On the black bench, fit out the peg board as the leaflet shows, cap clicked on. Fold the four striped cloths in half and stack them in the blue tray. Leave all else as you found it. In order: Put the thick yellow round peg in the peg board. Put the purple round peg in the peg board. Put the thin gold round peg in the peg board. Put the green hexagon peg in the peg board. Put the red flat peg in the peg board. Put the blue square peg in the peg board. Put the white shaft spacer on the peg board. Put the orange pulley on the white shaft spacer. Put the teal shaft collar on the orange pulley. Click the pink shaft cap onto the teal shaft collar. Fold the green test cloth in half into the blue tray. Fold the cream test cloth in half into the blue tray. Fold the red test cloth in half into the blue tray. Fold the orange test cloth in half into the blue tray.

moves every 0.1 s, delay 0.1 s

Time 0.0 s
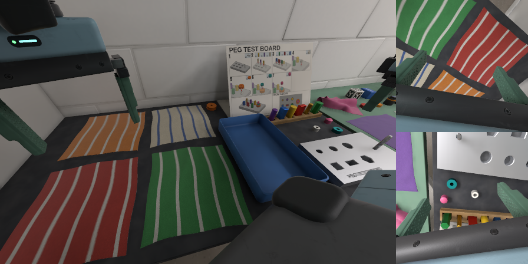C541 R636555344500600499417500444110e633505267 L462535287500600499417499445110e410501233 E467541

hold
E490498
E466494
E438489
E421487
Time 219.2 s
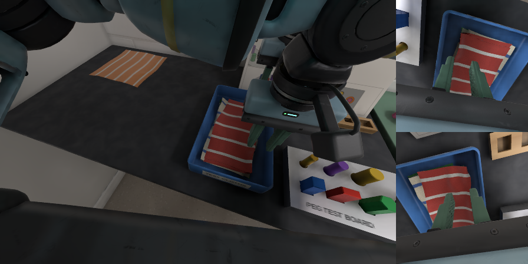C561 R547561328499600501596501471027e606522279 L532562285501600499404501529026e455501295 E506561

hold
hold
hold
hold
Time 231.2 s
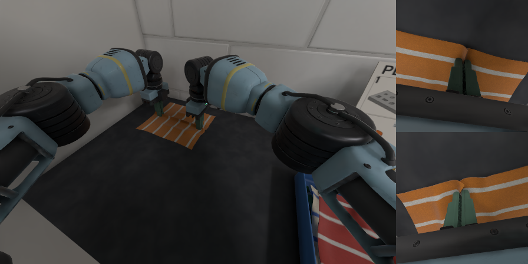C543 R501591351501600501455501411003e546538288 L459592372499600499546501589002e430539301 E506543

L500501500500500500500
hold
hold
R501499500 L500498500
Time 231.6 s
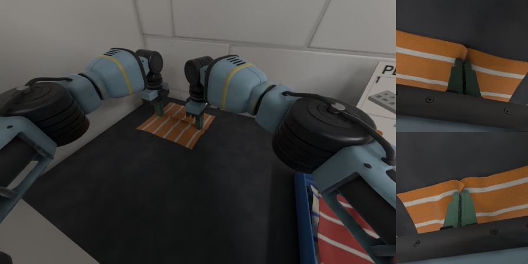C543 R501591351501600501455501411003e546538288 L459592372499600500546501589002e430539301 E506543

R502494499 L501493499
R502488498 L503487499
R503484498 L503484498
R503482498e504487499 L504483498
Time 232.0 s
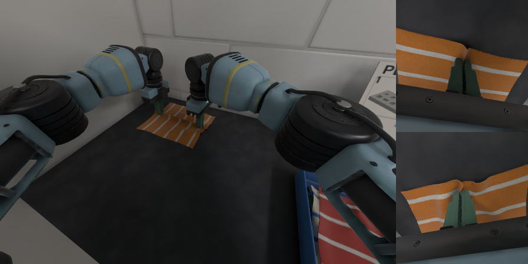C543 R501587350501600501455501411003e548536288 L460588372499600499546501589002e430536301 E506543

R504482498 L504482498
R503482498 L504482498e503487498
R503483498 L504483498
R503483498 L503482498
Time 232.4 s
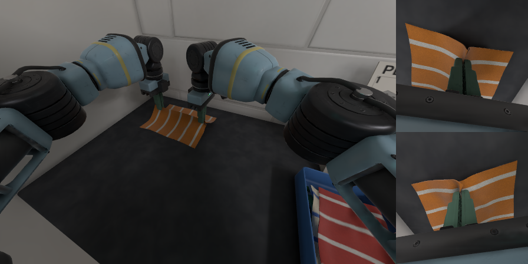C543 R503580350501600501454501411003e549531288 L462580371499600500546501589002e432531300 E506543

R503482498 L504482497
R503483497 L504483497
R504483497 L504483496
R504483496 L504483495
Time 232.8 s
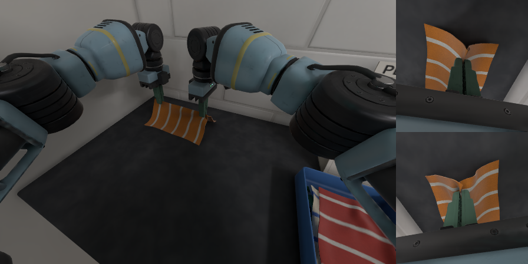C543 R504572348501600501455501411003e551527287 L463573370499600500546501589002e433528300 E506543

R503483495 L504483494
R503484493 L504484494
R504484493 L504484493
R505485492 L504485492
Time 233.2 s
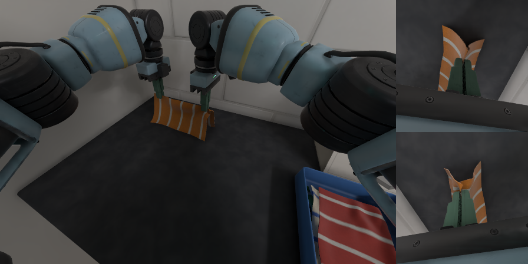C543 R506565346501600501454501411003e554524287 L465565367499600500545501589002e432524299 E506543

R504485491e510488498 L504485491
R504484491 L504485491
R504484491 L504485491
R505485491 L504485491
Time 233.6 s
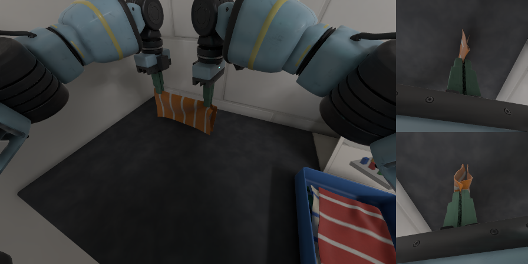C543 R507558342501600501454501411003e559519286 L467559364499600500545501589002e430521298 E506543

R504486491 L504485491
R504485491 L505485491
R504484492 L504485491
R504485491 L504485492e499490496
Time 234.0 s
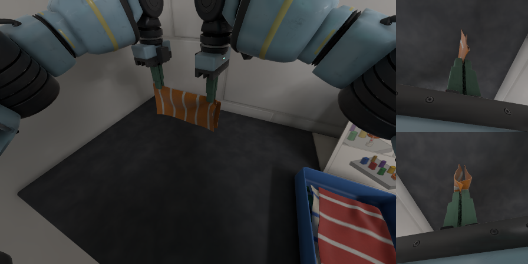C543 R509552339501600501454501411003e562516285 L469553360499600500546501589002e429518297 E506543

R504486491 L504486492e499489496
R504488493 L504488493
R502492496 L502492495
R501496498 L501496498
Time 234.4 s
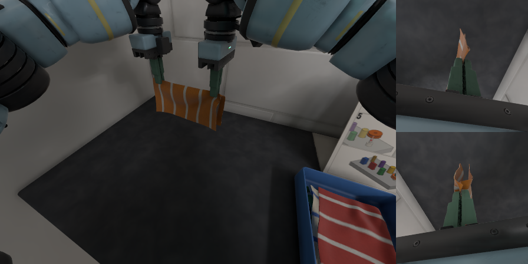C543 R511546336501600501454501411003e565514284 L470547357499600500545501589002e429515296 E506543

hold
hold
hold
hold
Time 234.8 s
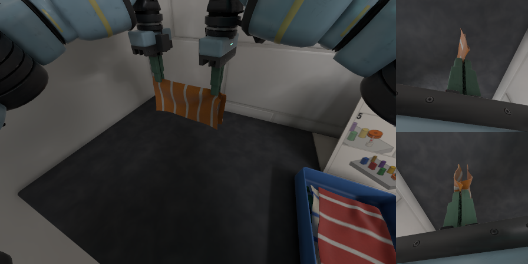C543 R511546335501600500454501411003e565513284 L470546356499600500545501589002e429515296 E506543

hold
hold
hold
hold
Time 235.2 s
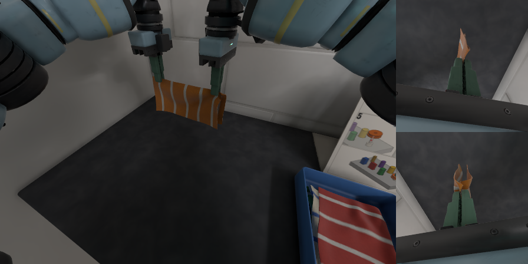C543 R511546335501600500454501411003e565513284 L470546356499600500545501589002e429515296 E506543

hold
B499499500
B496496499
B491491496
B484485493
B478479491
